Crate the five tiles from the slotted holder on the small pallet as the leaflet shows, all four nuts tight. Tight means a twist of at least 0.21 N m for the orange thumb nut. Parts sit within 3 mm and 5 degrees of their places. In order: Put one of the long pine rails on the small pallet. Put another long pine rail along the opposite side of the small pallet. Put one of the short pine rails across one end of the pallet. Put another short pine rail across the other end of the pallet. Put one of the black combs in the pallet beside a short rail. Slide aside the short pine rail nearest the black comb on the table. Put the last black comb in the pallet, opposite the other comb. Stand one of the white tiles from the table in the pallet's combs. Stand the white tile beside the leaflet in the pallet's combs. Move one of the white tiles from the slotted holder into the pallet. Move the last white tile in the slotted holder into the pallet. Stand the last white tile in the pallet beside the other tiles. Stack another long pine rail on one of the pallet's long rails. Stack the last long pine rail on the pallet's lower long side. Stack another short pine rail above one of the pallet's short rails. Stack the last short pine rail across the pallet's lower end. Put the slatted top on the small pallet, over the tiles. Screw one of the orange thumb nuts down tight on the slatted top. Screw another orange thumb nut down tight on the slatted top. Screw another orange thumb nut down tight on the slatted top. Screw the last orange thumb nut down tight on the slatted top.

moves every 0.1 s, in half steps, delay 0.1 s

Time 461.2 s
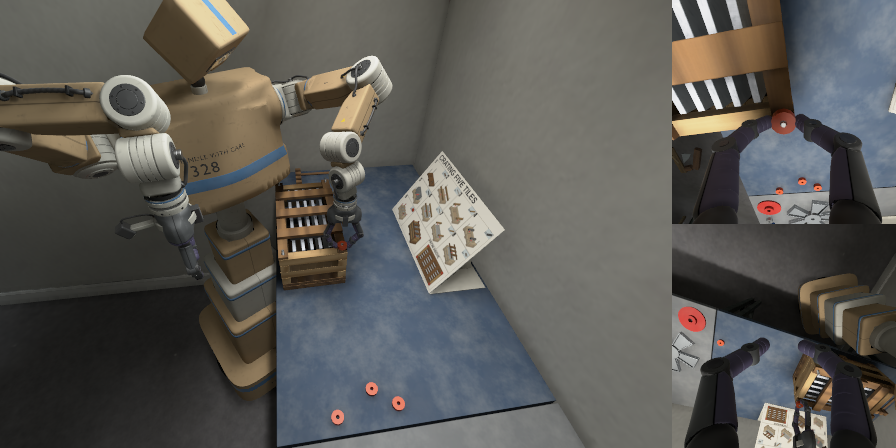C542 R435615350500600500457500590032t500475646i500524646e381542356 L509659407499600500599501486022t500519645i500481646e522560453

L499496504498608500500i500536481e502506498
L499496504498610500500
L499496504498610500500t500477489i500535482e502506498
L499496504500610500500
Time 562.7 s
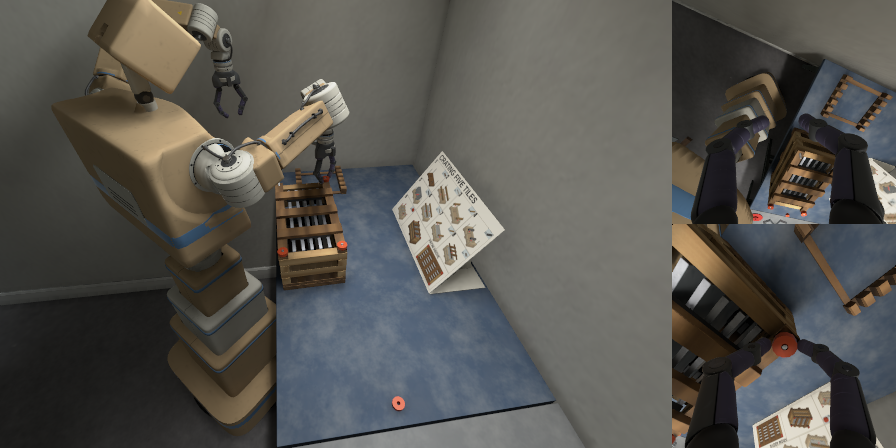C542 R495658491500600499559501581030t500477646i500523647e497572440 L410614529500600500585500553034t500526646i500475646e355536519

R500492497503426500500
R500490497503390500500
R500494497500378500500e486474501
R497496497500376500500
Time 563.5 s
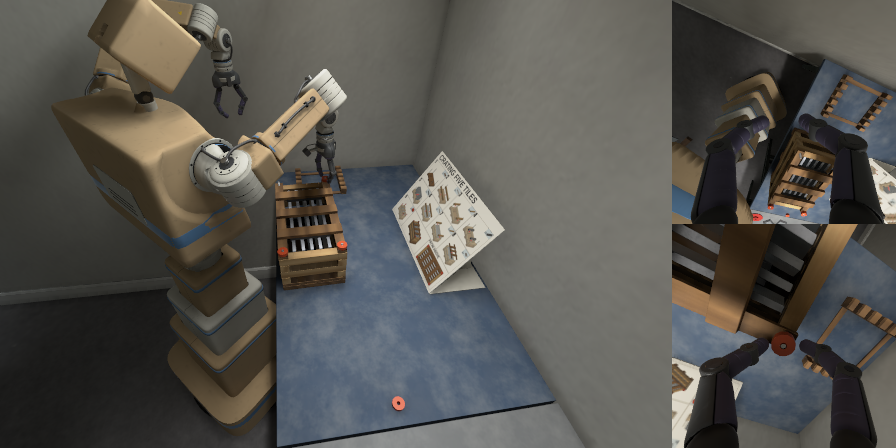C542 R495657491500600500429500571035t500474646i500526647e494565439 L410614529500600500585500553034t500526646i500475646e355536519

R500496497500374500500e499508504
R498498496500376500500e499508504
R500498497500376500500e496506505
R498498496500374500500e495504506
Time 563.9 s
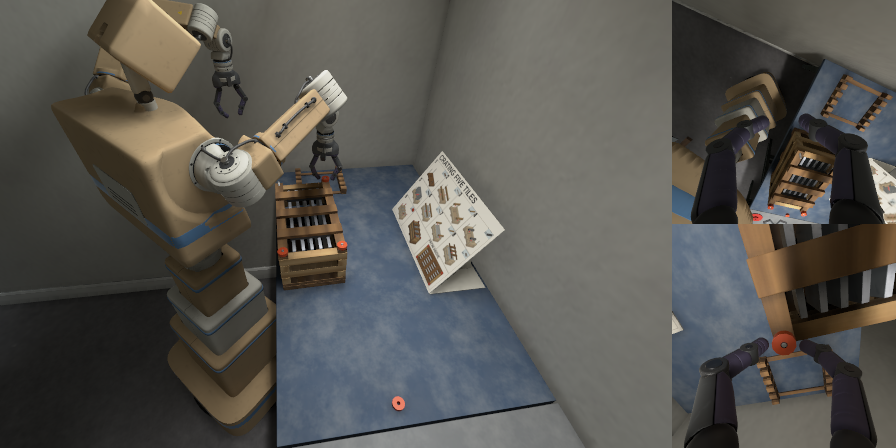C542 R495657491500600500400500490035t500474646i500526647e494565439 L410614529500600500585500553034t500526646i500475646e355536519

R500496497500374500500e495504506
R498496496500374500500e495504506
R498498496500376500500e496504505
R497498497500374500500e496504505
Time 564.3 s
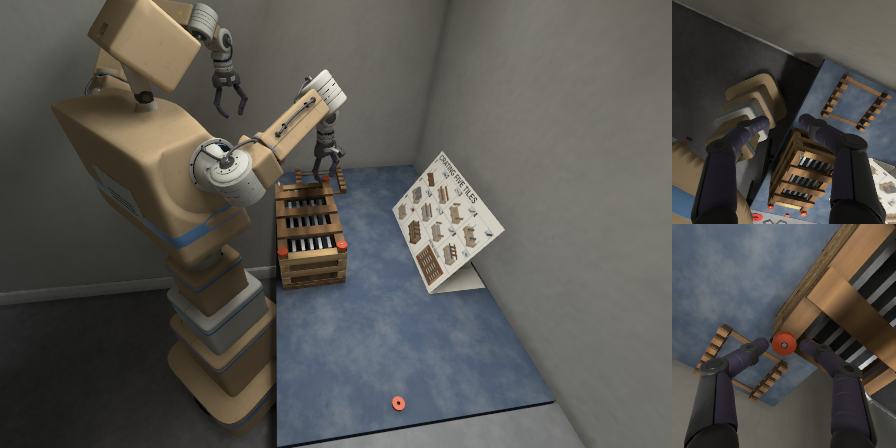C542 R495657491500600499444499417035t500474646i500526647e494565439 L410614529500600500585500553034t500526646i500475646e355536519

R498498499500374500500e495500503
R500498497500374500500e497504503
R500498497500374500500e499504502
R500496497502376501500e499502502
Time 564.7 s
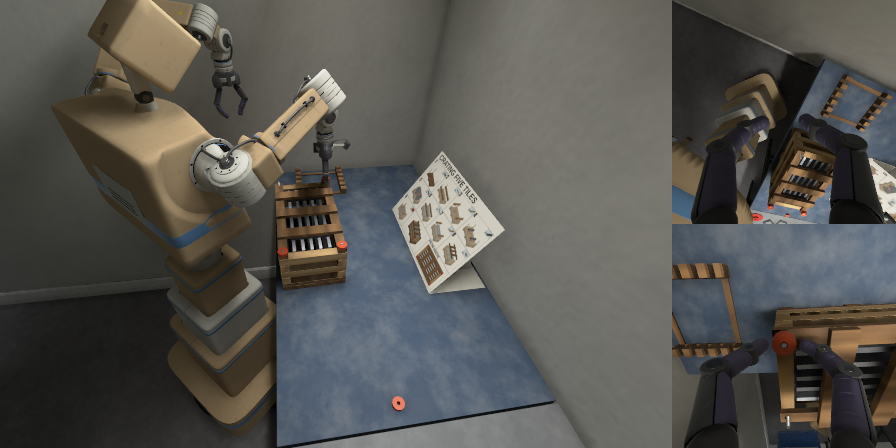C542 R496657491500600499529499404035t500474646i500526647e494565439 L410614529500600500585500553034t500526646i500475646e355536519

R498498496500376500500e499502502
R498498496500376500500e499502502
R498498496500374500500
R500498497500374500500
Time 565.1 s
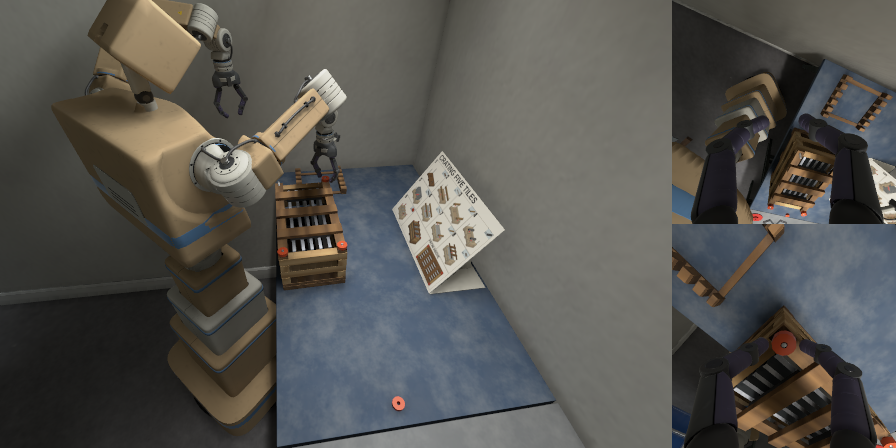C542 R495657491500600500592499461035t500474646i500526647e494564439 L410614529500600500585500553034t500526646i500475646e355536519

R500502497502376501500
R500504497502400501500
R498502496500448500500
hold
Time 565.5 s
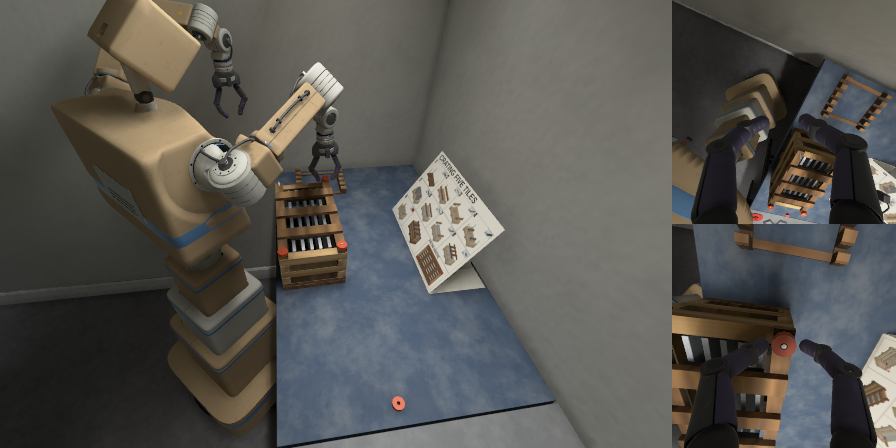C542 R496658491500600500594500535035t500474646i500526647e492561439 L410614529500600500585500553034t500526646i500475646e355536519

R498498499
hold
hold
hold
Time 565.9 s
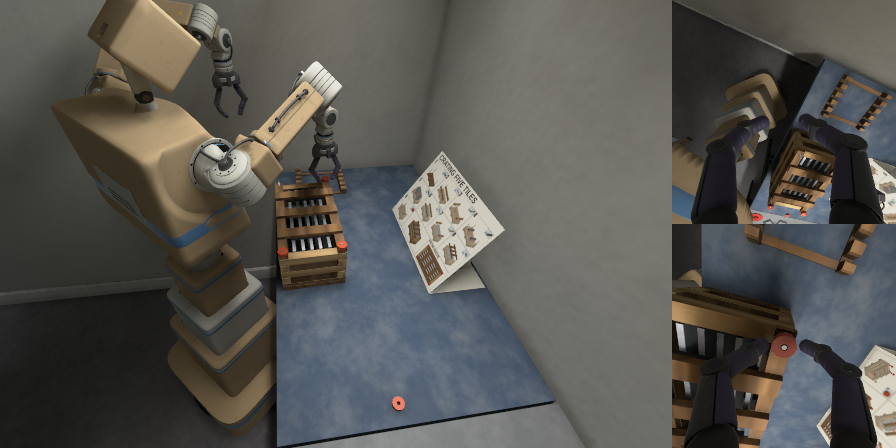C542 R495658491500600500593500537035t500474646i500526647e491561440 L410614529500600500585500553034t500526646i500475646e355536519

hold
Rt500504500i500495500
hold
Rt500504500i500495500
Ri500495499
Rt500510497i500484494
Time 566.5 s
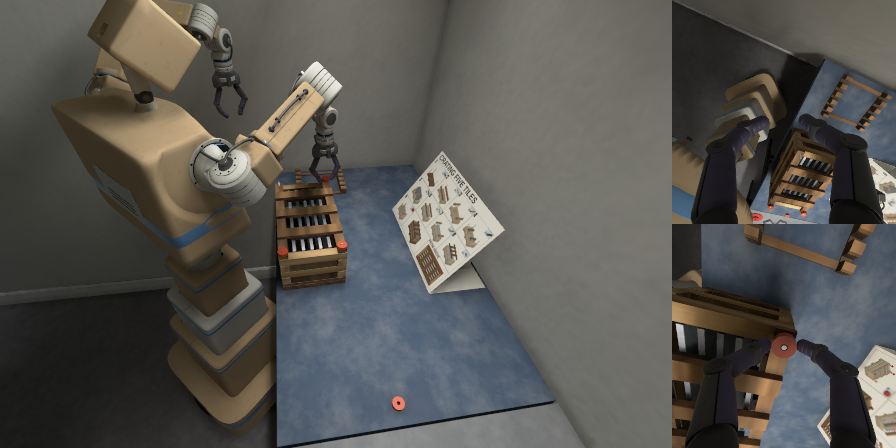C542 R496658491500600500593500537026t500478646i500521647e492561440 L410614529500600500585500553034t500526646i500475646e355536519

R498498496t500517493i500474488
R498498496500524500500t500518493i500473488
R498496496502568501500i500475490
R498496496502602501500t500515494i500476490
R498496496501612498500
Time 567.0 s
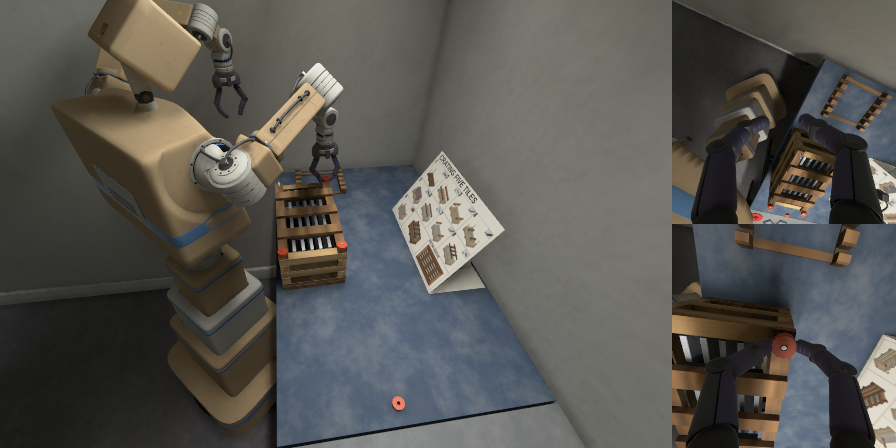C542 R495658491500600500600500508022t500480645i500519646e494564439 L410614529500600500585500553034t500526646i500475646e355536519

R498496496500616500500t500514495i500478491
R498496496500616500500t500513496i500479492
R500496497500618500500
R498496496500614500500t500512495i500480492
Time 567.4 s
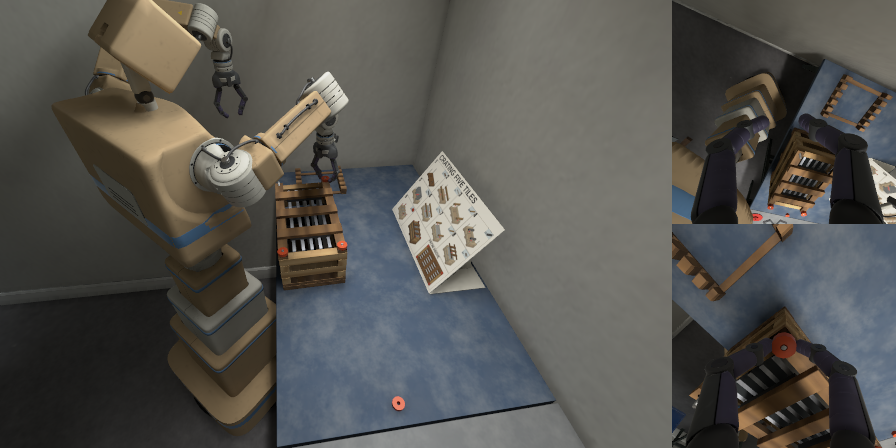C542 R496658491500600500574500433022t500480645i500519646e496568439 L410614529500600500585500553034t500526646i500475646e355536519

R498498496500616500500t500512496i500482494
R498498496500616500500t500510496i500484494
R498496496500616500500i500485495e493506508
R498498496500616500500t500509497i500486495
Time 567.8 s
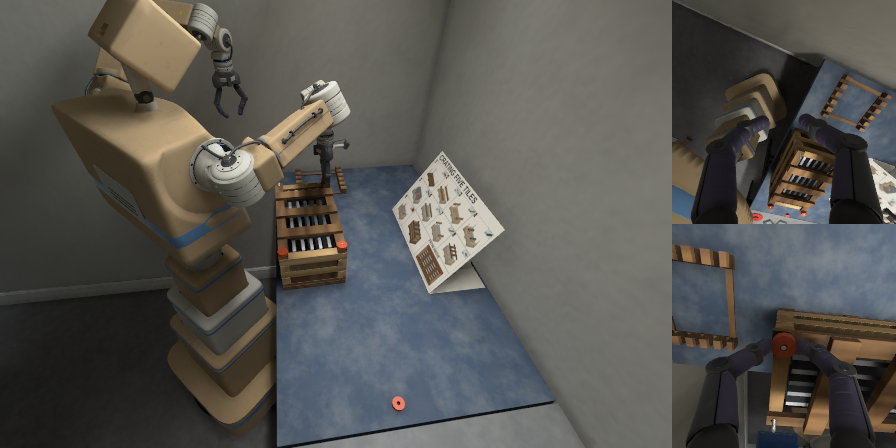C542 R496658491500600500502500400023t500480646i500519646e497572439 L410614529500600500585500553034t500526646i500475646e355536519

R497496497500616497500i500487496e491502508
R500496497500616500500t500509497e489500509
R500496497500614500500e492500506
R498498496500614500500t500508497e497504503
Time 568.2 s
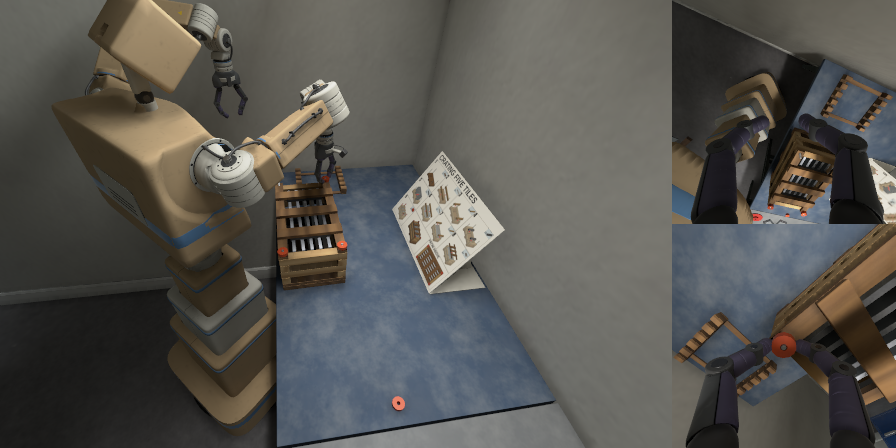C542 R496658491500600499428500431023t500480646i500520646e497571440 L410614529500600500585500553034t500526646i500475646e355536519

R498498496501614498500e496504505
R500496497501614498500t500507498i500488496e493498505
R500496497500618500500i500489496
R500496497500616500500e496506505
